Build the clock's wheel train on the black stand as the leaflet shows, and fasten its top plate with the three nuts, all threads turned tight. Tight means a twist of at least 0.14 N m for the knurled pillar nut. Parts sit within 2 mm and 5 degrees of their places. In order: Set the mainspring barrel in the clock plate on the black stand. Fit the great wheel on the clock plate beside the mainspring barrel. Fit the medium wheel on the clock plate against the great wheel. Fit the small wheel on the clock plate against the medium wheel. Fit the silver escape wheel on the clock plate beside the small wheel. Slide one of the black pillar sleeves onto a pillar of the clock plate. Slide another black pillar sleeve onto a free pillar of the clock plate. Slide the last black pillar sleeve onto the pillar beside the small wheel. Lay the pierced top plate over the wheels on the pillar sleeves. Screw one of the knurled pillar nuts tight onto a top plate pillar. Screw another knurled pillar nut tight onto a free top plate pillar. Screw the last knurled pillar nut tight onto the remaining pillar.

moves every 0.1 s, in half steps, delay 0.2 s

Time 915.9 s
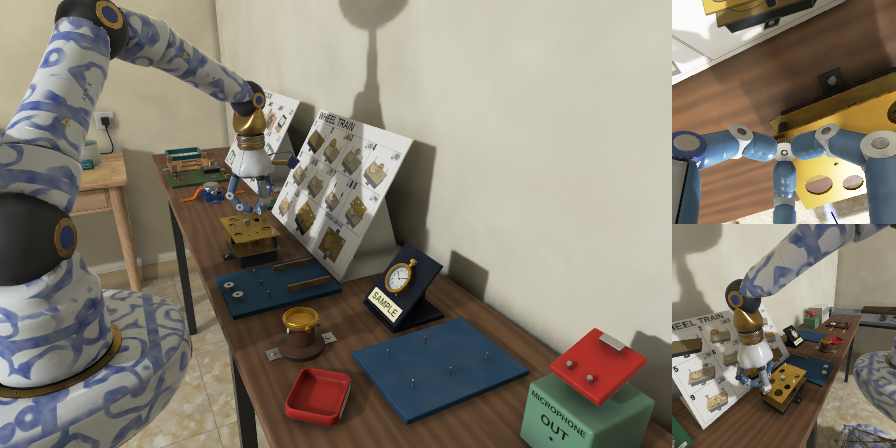C522 R453593495500600500454500411013t500486632i513507633m488508632e411497435

R500502500500414500500t500497500i502501500m498501500
R500502500500398500500t500497500i503501500m497502500
R500502500500394500500t500496500i504502500m496502500
R500500500500394500500m497502500
R501498498500394500500m497501500
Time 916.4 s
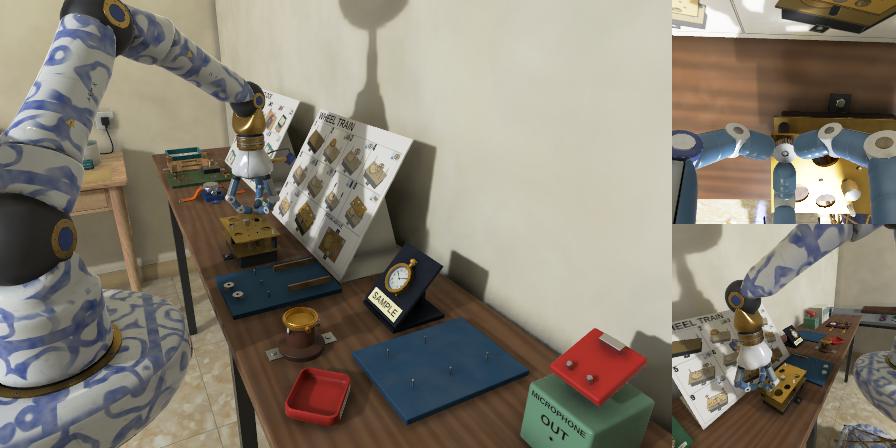C522 R453594495500600500526500403020t500482632i516509632m485509632e416495433

R501498498499396502500
R500500500500396503500t500499501
R500500500500396503500
R500500500500394500500
R500498500500394500500
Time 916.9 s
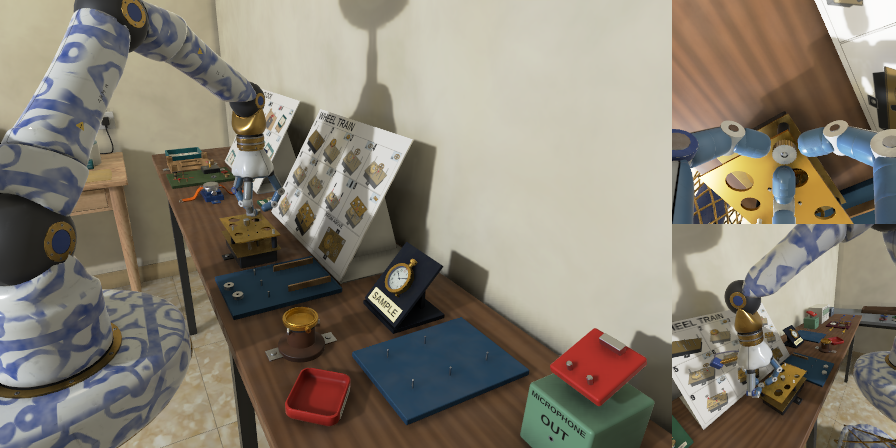C522 R453594495500600500592500460025t500479632i518510633m482510632e423493430

R500500500500396500500
R501500498499396502500
R501500498499394502500
R500500500500394503500
R500500500502396501500
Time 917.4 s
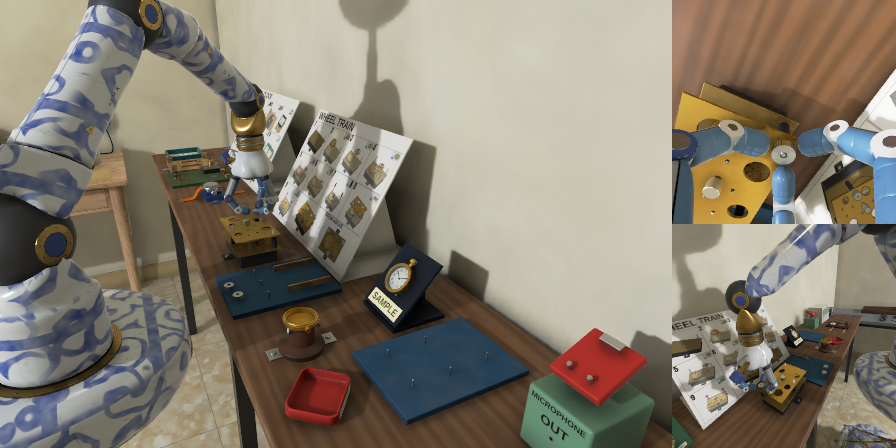C522 R453594495500600500583500555026t500479633i518510633m482510632e429493427

R500500500500396500500
R500498500500396500500
R500500500499396502500
R501500498499396502500
R500500500500396500500
